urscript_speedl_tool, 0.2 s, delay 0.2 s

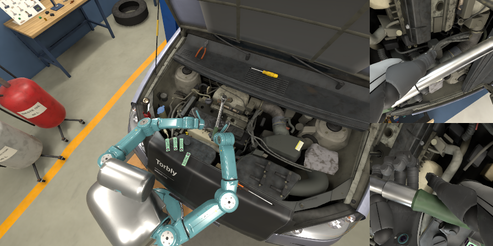R 74 968 461, -63 38 68, 38 91 -16, 0, tips 65 96 80, 22 48 85, 5 39 73. L 182 916 502, 93 -37 5, -38 -93 3, 0, tips 64 -96 80, 22 -61 92, 5 -64 97. Base. Camera 2006, -6 88 48, 100 7 0

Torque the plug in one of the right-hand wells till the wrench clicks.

speedl(in_tool([0.000, 0.000, 0.000, 0.00, 0.00, 0.00]), a=5) # right
rq_move(255) # right
set_thumb([0.000, 0.000, 0.000]) # right
set_index([0.000, 0.000, 0.000]) # right
set_middle([0.000, 0.000, 0.000]) # right
speedl(in_tool([-0.003, 0.000, -0.003, 0.04, 0.02, 0.02]), a=5) # left
rq_move(255) # left
set_thumb([0.000, 0.000, 0.000]) # left
set_index([0.000, 0.000, 0.000]) # left
set_middle([0.000, 0.000, 0.000]) # left
set_base([0.000, 0.000, 0.00])
